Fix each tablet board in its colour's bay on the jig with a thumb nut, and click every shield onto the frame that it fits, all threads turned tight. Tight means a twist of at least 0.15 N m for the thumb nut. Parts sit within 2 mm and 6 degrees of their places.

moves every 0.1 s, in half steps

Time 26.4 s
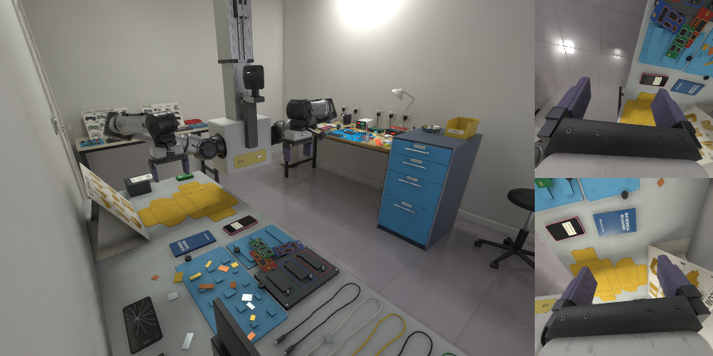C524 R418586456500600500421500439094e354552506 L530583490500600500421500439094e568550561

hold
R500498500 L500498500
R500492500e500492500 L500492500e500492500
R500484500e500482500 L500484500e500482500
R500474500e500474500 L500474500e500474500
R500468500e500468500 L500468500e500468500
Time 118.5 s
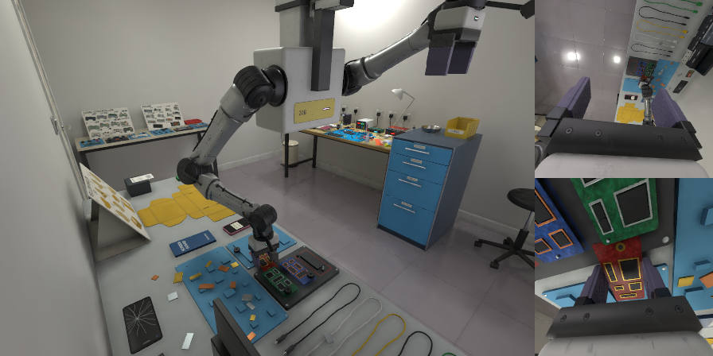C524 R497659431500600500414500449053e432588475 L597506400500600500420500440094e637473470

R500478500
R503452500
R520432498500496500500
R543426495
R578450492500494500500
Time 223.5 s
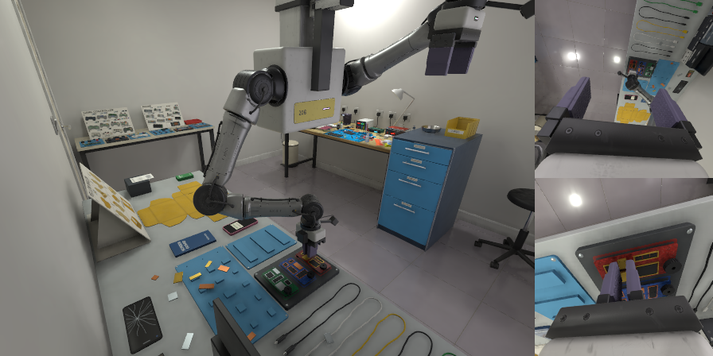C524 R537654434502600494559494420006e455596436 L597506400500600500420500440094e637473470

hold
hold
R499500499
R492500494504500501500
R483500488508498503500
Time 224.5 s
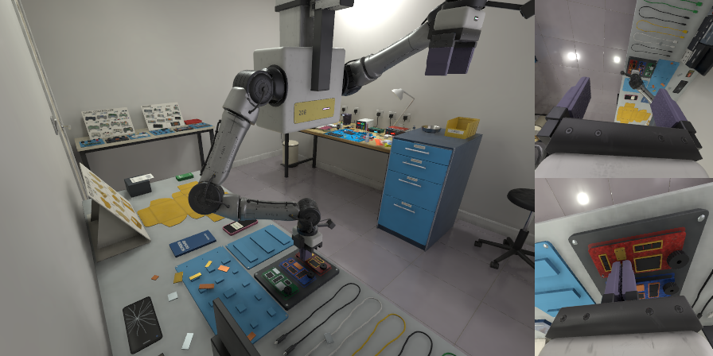C524 R533655431500600500561500421002e453594433 L597506400500600500420500440094e637473470

R501510501
R500510500
R500512500
R500512500
hold
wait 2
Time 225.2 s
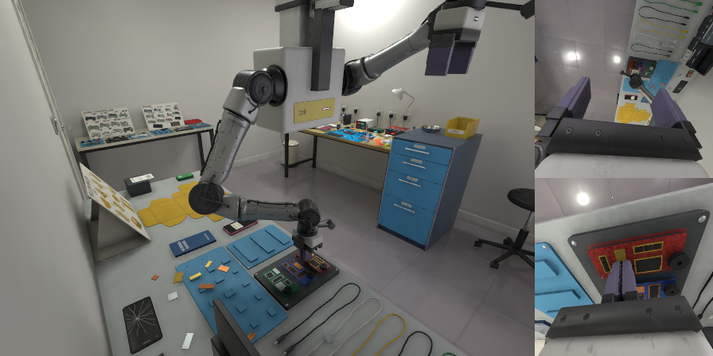C524 R533655431501600500561500421002e453594433 L597506400500600500420500440094e637473470

R500490500500508500500e498502510
R494470500500516500528
R466458496500526500500
R429462490500536500500
R398478487500542500500
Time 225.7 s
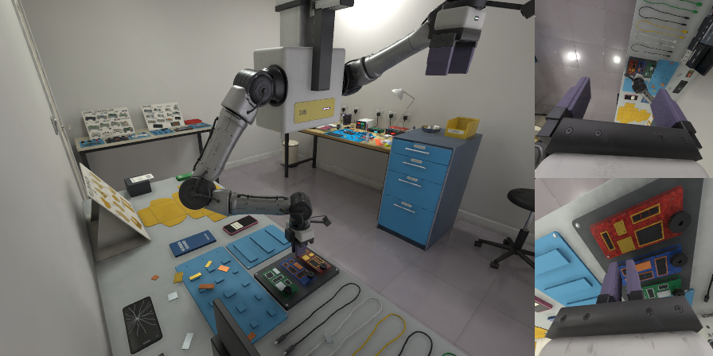C524 R524648430501600500542500409016e445591436 L598506400500600500420500440094e637473470

R386494485499542501500
R383500485499540501500
R382500484500540500500
R382500484500542500500e416412511
R382500483500542500500e425408508
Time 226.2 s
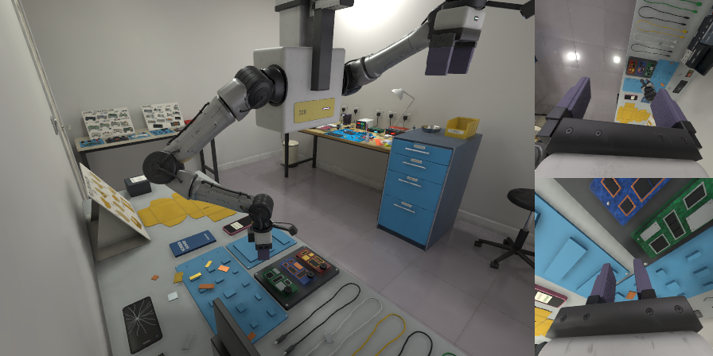C524 R493647426501600500505500400030e421571438 L597506400500600500420500440094e637473470

R383500485500540500500e436406503
R383500485500540500500
R394506485499540501500
R413514490500538503500
R448526495500532500500
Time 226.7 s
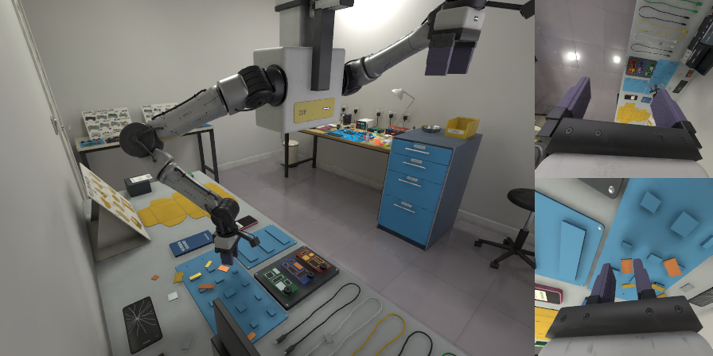C524 R467649423500600500471500404030e408549439 L597506400500600500420500440094e637473470

R479532498500524500500
R497524500
hold
R500500500500500500500
hold
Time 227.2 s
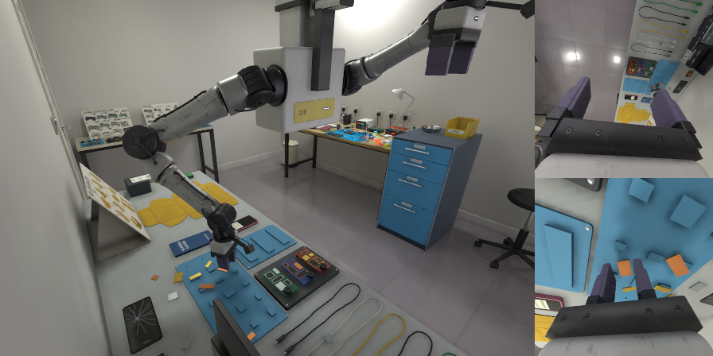C524 R465653422500600500463500407030e408552443 L597506400500600500420500440094e637473470

R501500501
hold
hold
hold
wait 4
R497518500
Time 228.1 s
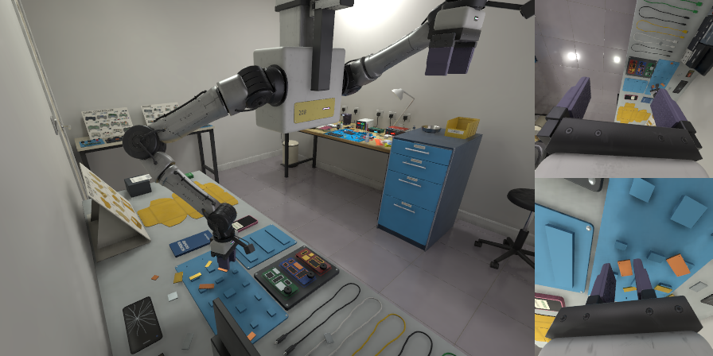C524 R465653422500600500463500407030e408552443 L597506400500600500420500440094e637473470

R497536500
R499538501
R500526503
R500512500
R500506500
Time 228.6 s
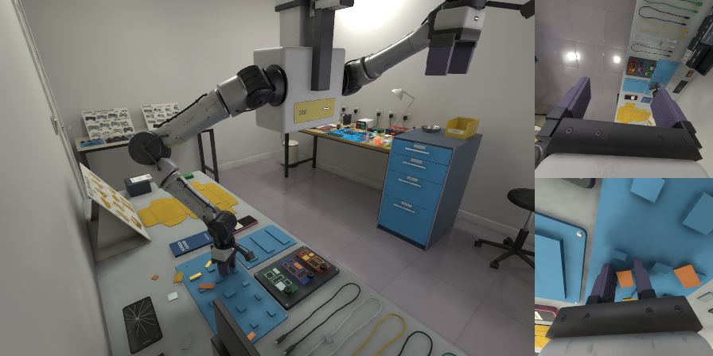C524 R465660423500600500463500407030e410557445 L597506400500600500420500440094e637473470

R500502500
R500502500500500500481
hold
hold
hold
hold
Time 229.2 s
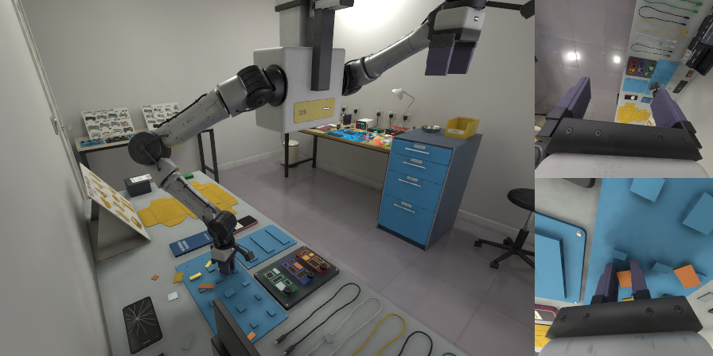C524 R465660423500600500463500407022e410557445 L597506400500600500420500440094e637473470

hold
hold
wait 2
R500478500500504500500
R506452500500508500500
R531438495500514500500
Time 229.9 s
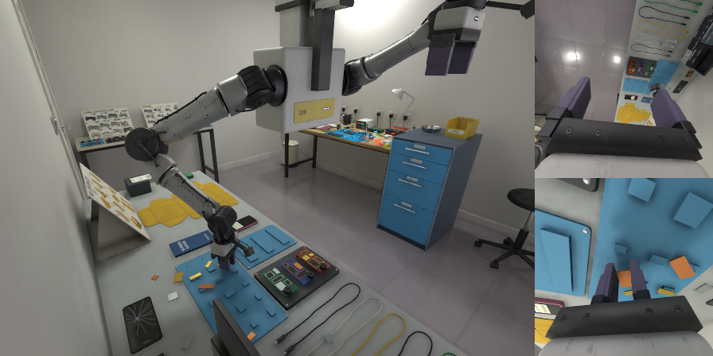C524 R466654423500600500460500409021e409554444 L597506400500600500420500440094e637473470

R567442489500520500500
R602464485500526500500
R622488483500528500500
R632500481500528500500
R633500480500528500500
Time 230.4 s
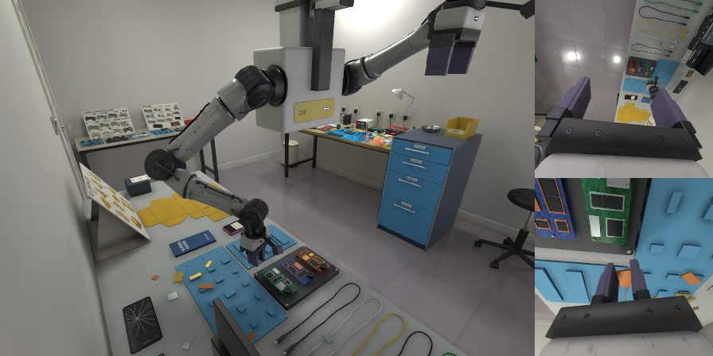C524 R494647418500600500439500421021e419572446 L597506400500600500420500440094e637473470

R631500480500528500500
R625500483500526500500
R608504485499524499500
R582512487499520499500
R547524494500516500500
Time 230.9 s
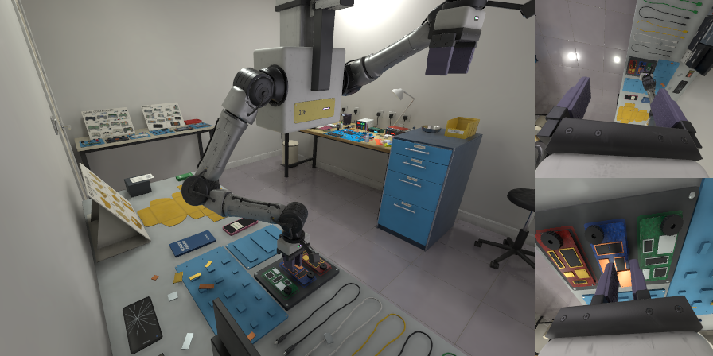C524 R522649414500600500424500435021e445594446 L598506400500600500420500440094e637473470

R518532496500512500500
R503524500500508500500
hold
hold
hold
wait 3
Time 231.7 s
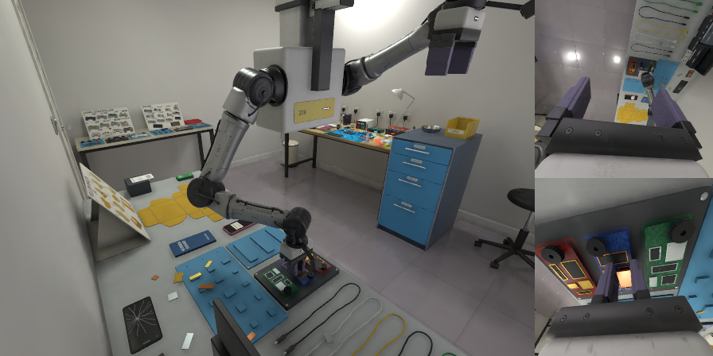C524 R523653414500600500421500439021e449597447 L597506400500600500420500440094e637473470

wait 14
R500506500501498499500
R499512501
R499514501
R501512501500500497510
R500506500500500497505
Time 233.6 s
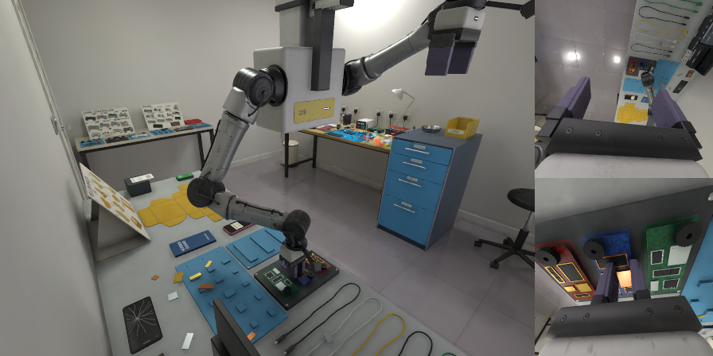C524 R523655414501600500421501438021e449597448 L597506400500600500420500440094e637473470

R500502500500500500500
R500502500
hold
hold
hold
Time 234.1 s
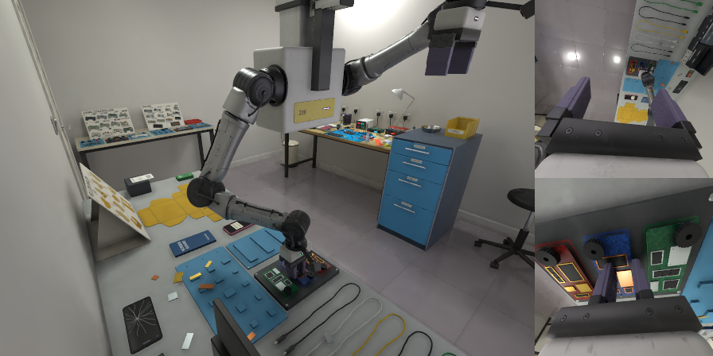C524 R522655414501600501421501438026e448597448 L597506400500600500420500440094e637473470

hold
hold
hold
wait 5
R500496500
R500492500500500500480
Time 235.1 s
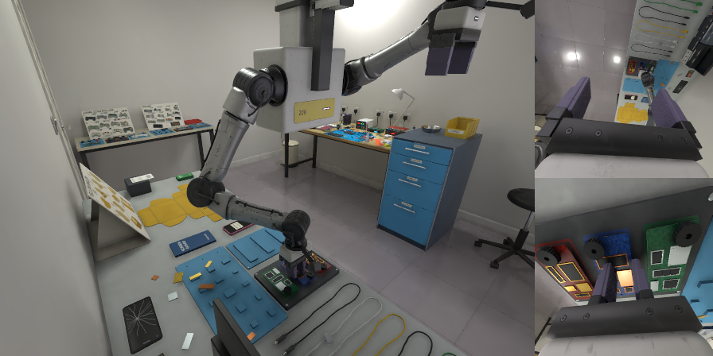C524 R523655414501600501421501438026e448597448 L597506400500600500420500440094e637473470

R500492500
hold
hold
hold
hold
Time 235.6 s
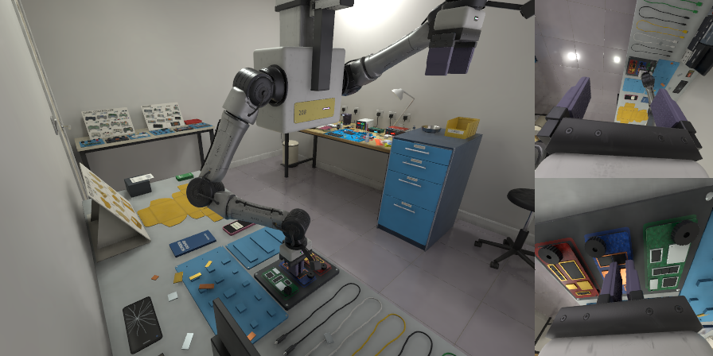C524 R523654414501600501421501438006e448596448 L597506400500600500420500440094e637473470

hold
hold
R499500501
R490500513499502501500
R483500522
R485504520
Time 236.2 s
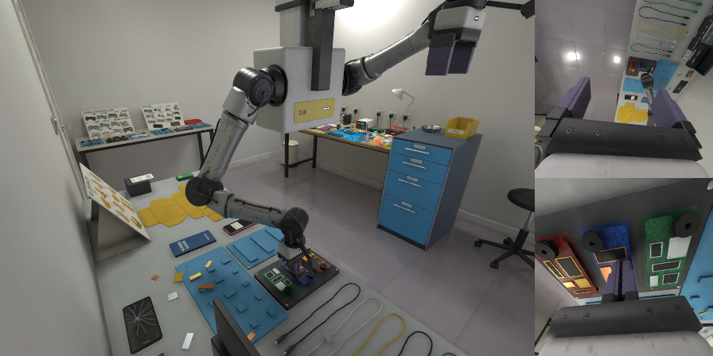C524 R521654416501600500421501439002e446596449 L597506400500600500420500440094e637473470

R496508507
R501510499
R501510499
R501512499
R501514499
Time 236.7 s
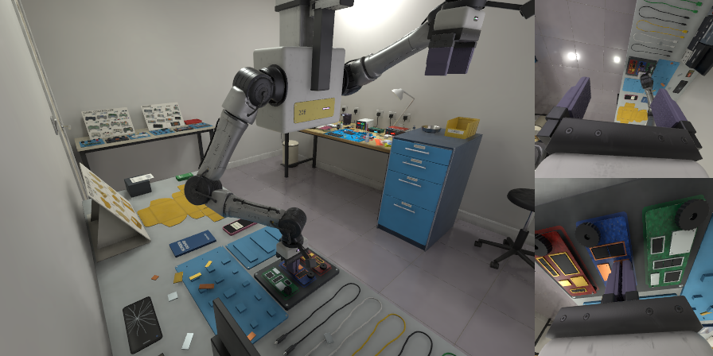C524 R520655417501600500421501439002e446596450 L597506400500600500420500440094e637473470

hold
hold
hold
R501488499
R497466491500498500527
R481456460500494500500
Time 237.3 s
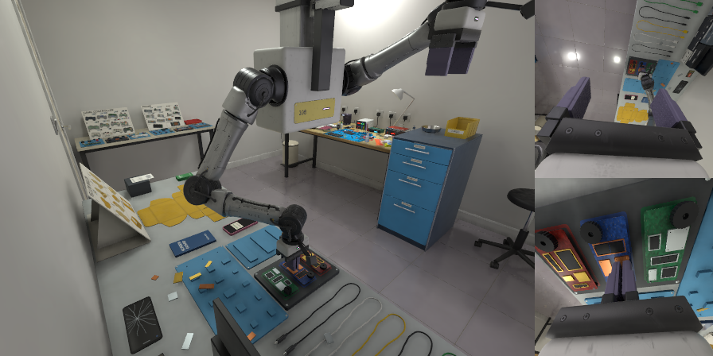C524 R520651416501600500421501438002e445595449 L598506400500600500420500440094e637473470

R461464424499492501500
R448480397499492501500
R443494389500492500500
R441498384500492500500
R440498386500492500500
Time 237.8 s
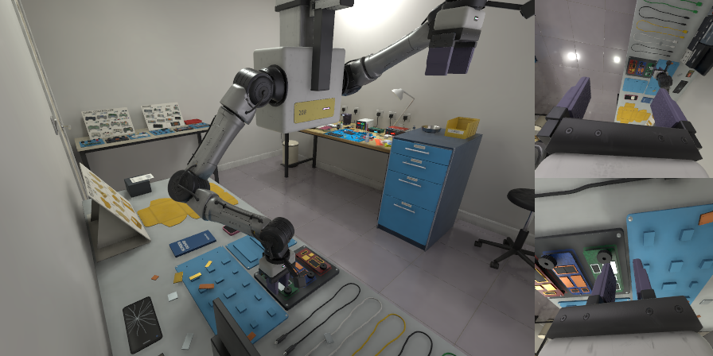C524 R506647389500600500426500432029e439587435 L597506400500600500420500440094e637473470

R441498384500492500500
R441500387500492500500
R446504394500492500500
R454512409499492501500
R471524444499494501500
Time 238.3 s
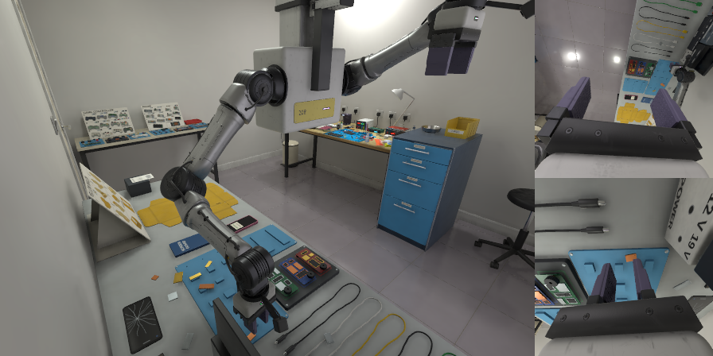C524 R492649362500600500431500427029e440580422 L597506400500600500420500440094e637473470

R488534476499496501500
R497526497
hold
hold
hold
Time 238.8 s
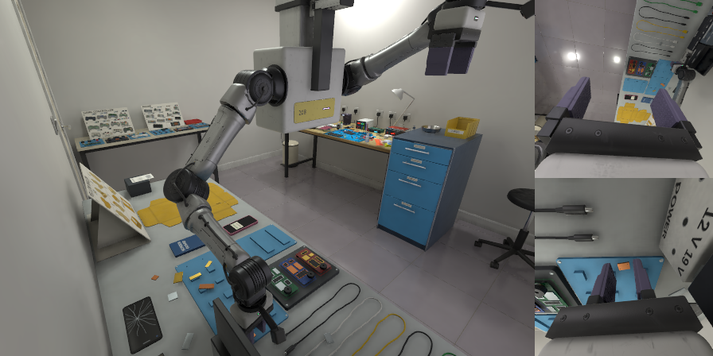C524 R491653361500600500432499426029e442581421 L597506400500600500420500440094e637473470

hold
hold
hold
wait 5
R501520501501498499500
R501536501
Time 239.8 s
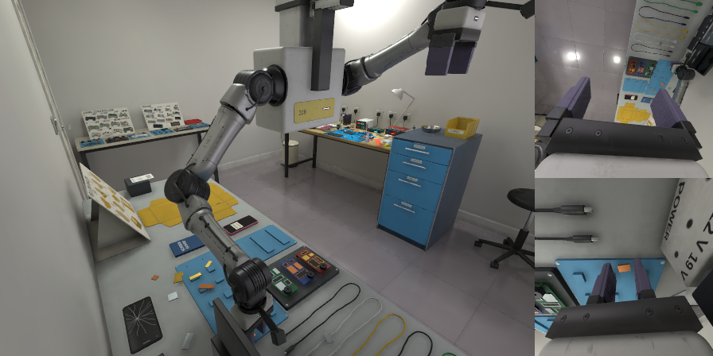C524 R491655361500600500433500426029e443581421 L597506400500600500420500440094e637473470

R503538503
R500526500
R500514500
R500506500
hold
R500504500500500500481
hold
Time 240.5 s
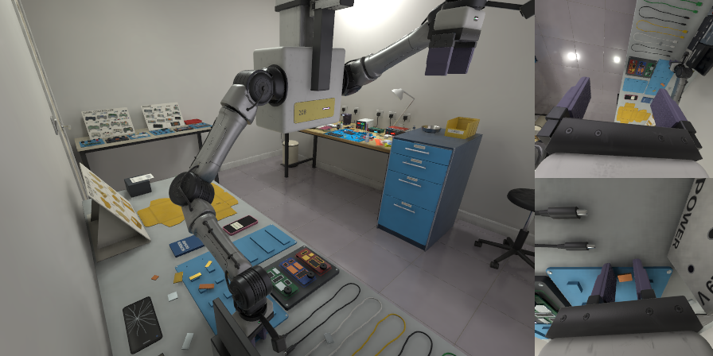C524 R491660361500600500433500426029e445584422 L597506400500600500420500440094e637473470

hold
hold
hold
hold
hold
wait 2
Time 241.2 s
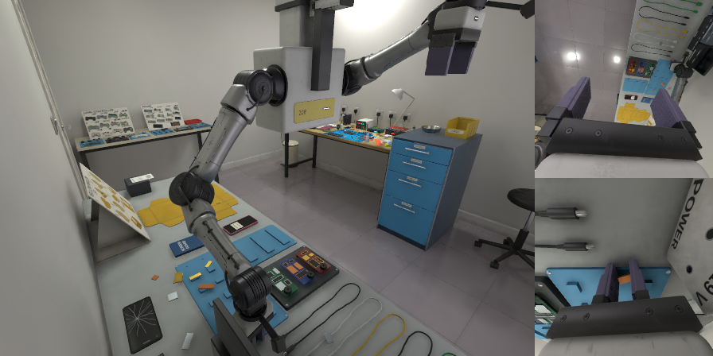C524 R491660361500600500433500426020e445584422 L597506400500600500420500440094e637473470

R503480503
R504454507500502500500
R512436527500504500500e469486514
R526438556500506500500
R543464591500508500500
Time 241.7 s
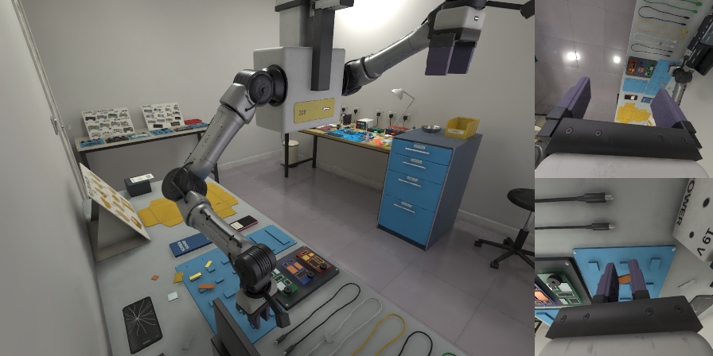C524 R495648369500600499430500428020e440581424 L597506400500600500420500440094e637473470

R553488610501508499500
R557500620501508499500
R557502620500508500500
R558502619500508500500
R558502619501508501500
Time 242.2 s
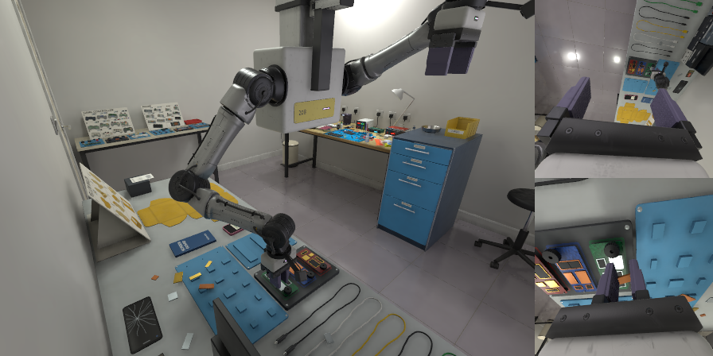C524 R510647400500600499425500434020e439587438 L597506400500600500420500440094e637473470

R557500617501508501500
R554500611501506499500
R545506596501506499500
R534514573500506500500
R520524541500506500500
